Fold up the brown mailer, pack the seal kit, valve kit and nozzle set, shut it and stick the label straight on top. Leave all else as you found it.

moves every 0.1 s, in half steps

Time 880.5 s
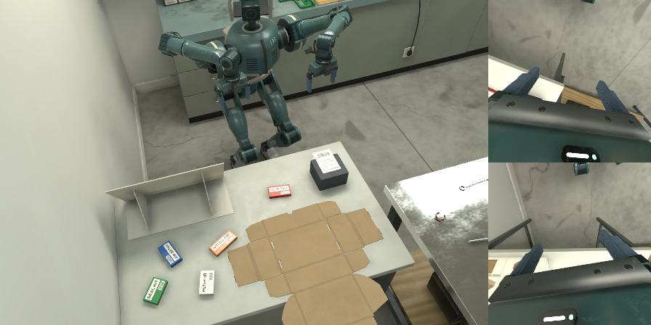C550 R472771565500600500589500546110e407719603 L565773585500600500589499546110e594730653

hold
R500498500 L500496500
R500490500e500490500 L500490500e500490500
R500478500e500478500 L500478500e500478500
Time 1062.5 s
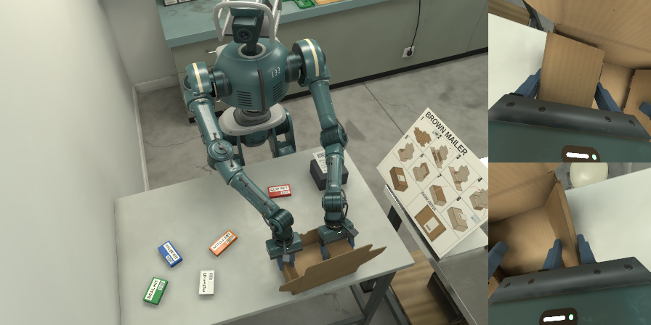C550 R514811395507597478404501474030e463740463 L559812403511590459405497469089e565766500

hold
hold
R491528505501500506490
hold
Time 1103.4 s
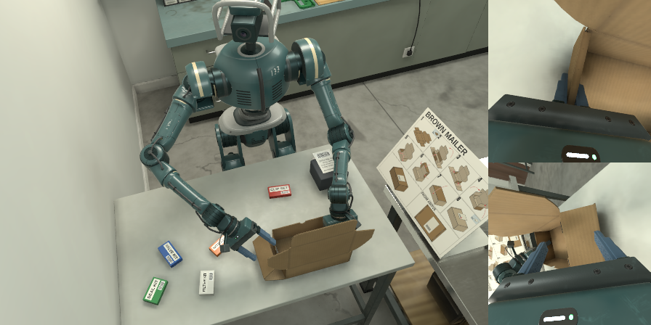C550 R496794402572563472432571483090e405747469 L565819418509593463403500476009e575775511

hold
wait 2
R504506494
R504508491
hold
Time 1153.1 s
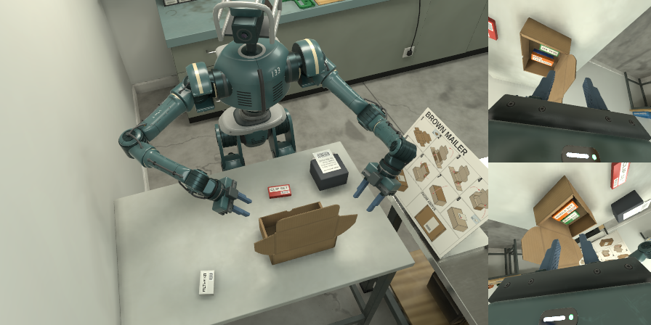C550 R484769429570572498521482596037e389734476 L577769428452583471549498413054e601754513

R475480486534552478497
R486484485543542487500
R496486484553532494500 L500500500
R509490482559526497500
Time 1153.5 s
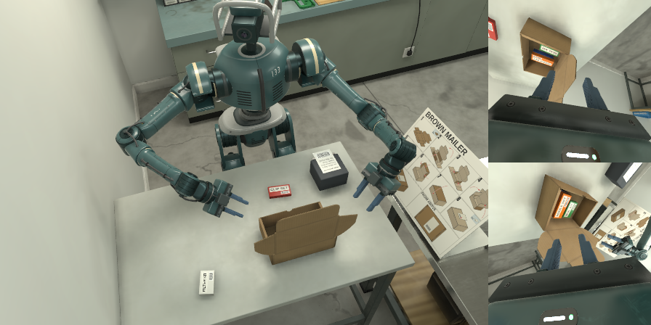C550 R481766426575566499543454578034e386733479 L577769428452583471549498413054e601753513

R515492481562522498500
R518490482564520499500
R518490482564520499500e547496465
R518490482563520500500
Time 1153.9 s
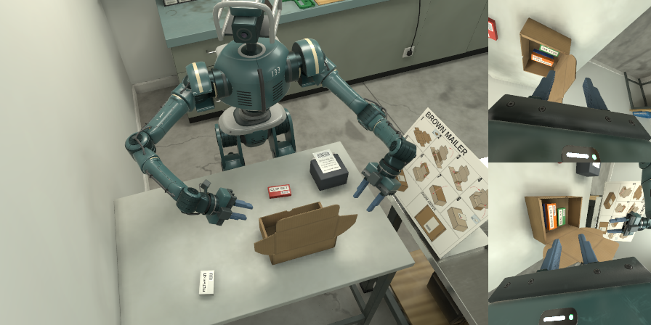C550 R485764422577560519552422535034e396733471 L577769428452583471549498413054e601754513

R517488480563522500500
R519488479563522500500
R519488479563520500500
R519488479563520500500
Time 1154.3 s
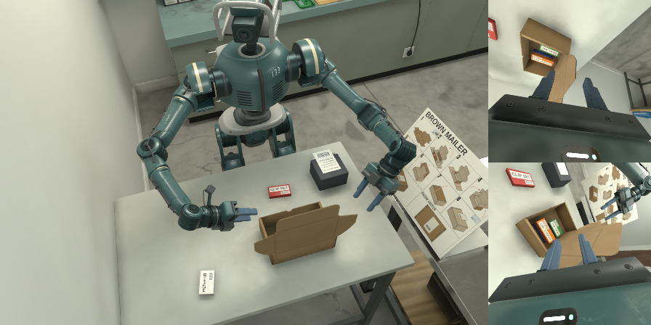C550 R489761417582547533553416488034e407735465 L577769428452583471549498413054e601754513

R519488479563522500500e551524481
R520486477564522499500e555538488
R520486477564522499500e555540490
R519488475563522500500e552530492
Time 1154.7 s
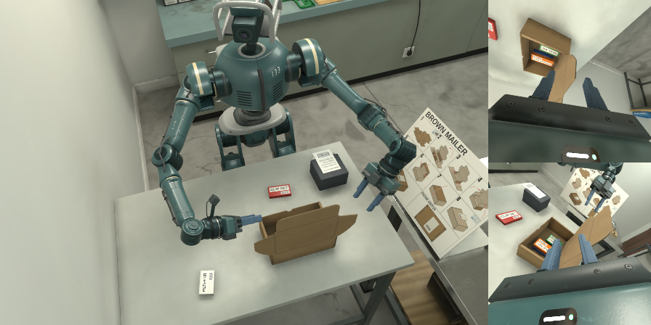C550 R493758412588529538547432443034e418741462 L577769428452583471549498413054e601753513

R519488475563522500500e547522492
R520486474564522499500e542516494
R520486474564522499500e536516495
R518486473561520501500e531518500
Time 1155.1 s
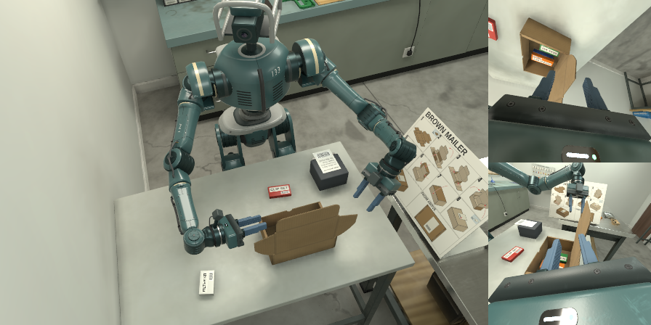C550 R497756407593511534536467413034e427745461 L577769428452583471549498413054e601754513

R518488473558520500500e523518502
R515490477551518499500e513518503
R511492481542514499500e507516505
R505496488524508499500
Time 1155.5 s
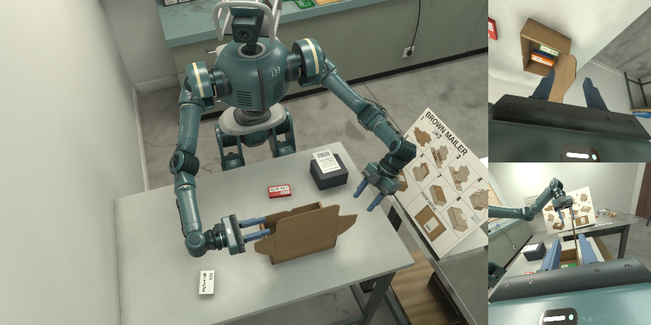C550 R499754402597500525525499403034e431749462 L577769428452583471549498413054e601753513

hold
hold
hold
R522500504501500502500
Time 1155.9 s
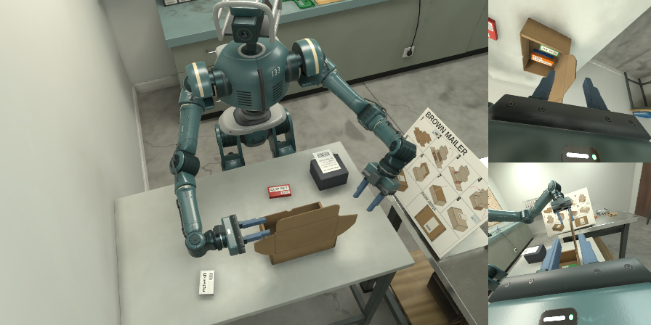C550 R500753402597500524524500403034e431749462 L577769428452583471549498413054e601753513

R544500507
R550500506503500501500
R540500504503500501494
R521500501
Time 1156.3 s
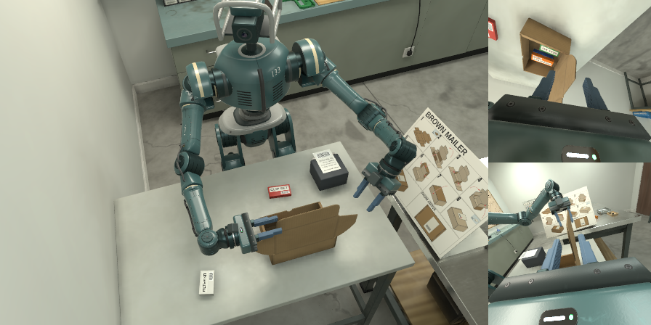C550 R509753403597500525525502403029e435750462 L577769428452583471549498413054e601753513

hold
R500500500500500500494
hold
R500500500500500500494
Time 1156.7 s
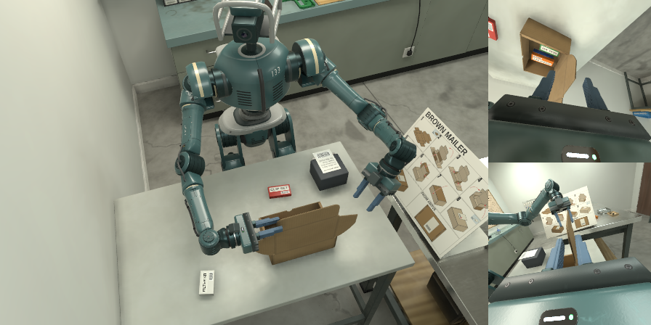C550 R509753403597500525525502403018e436750462 L577769428452583471549498413054e601753513

hold
R500500500500500500494
hold
R500500500500500500497
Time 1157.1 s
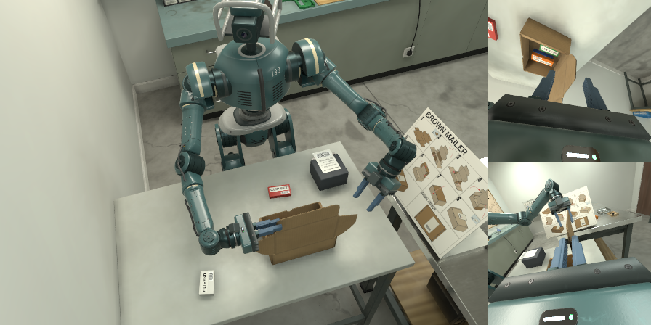C550 R509753403597500525525502403006e436750462 L577769428452583471549498413054e601753513

hold
R498500501500500500497
hold
hold
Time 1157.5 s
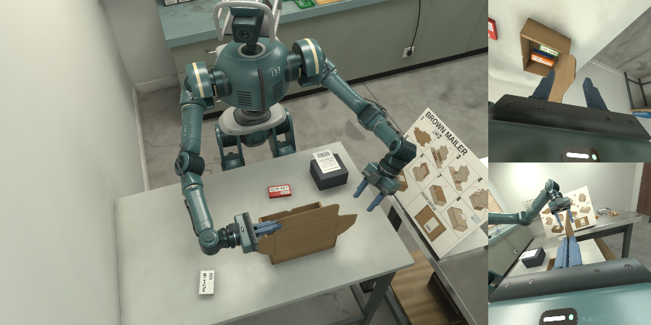C550 R509754403597500525525502403002e435750462 L577769428452583471549498413054e601753513

R498500501497500499500
R497500513484500495500
R495502525469500491504
R490504534456500489500
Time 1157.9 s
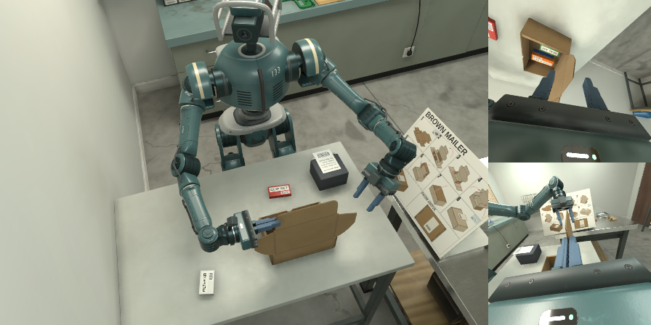C550 R508754407597500524524486404002e431753463 L577769428452583471549498413054e601753513

R489506537451498487500
R490508538445498485500
R491512536445500485500
R490514534445500485500e467528523
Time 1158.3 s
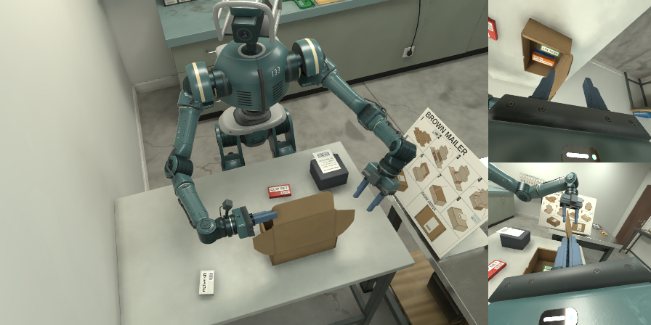C550 R506755414597500525522453414002e423761469 L577769428452583471549498413054e601753513

R491516531444500486500e471524522
R493518530444498486500
R494520528445498485500
R493522526445500485500
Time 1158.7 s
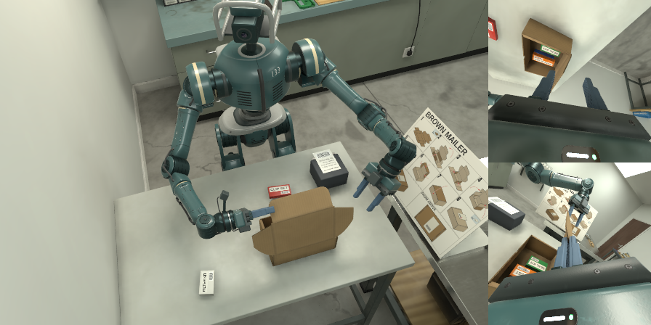C550 R505758420597500525515422440002e418767473 L577769428452583471549498413054e601754513

R494524523444500486500
R496524518444500486500
R497524513445498485500
R498524510446498487500
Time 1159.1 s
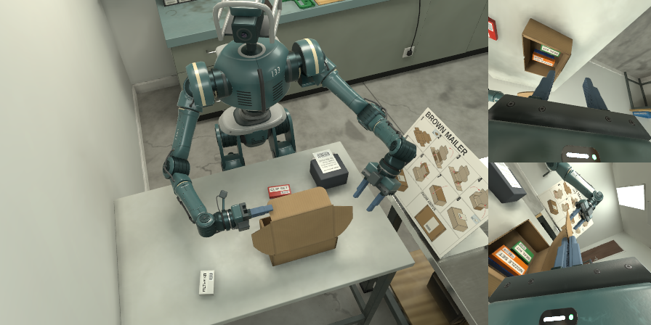C550 R504763424597499524506403476002e417772478 L577769428452583471549498413054e601754513

R498526510446500487500
R499526507444500488500e503512510
R501526502444500488500e506508504
R503524496446500487500
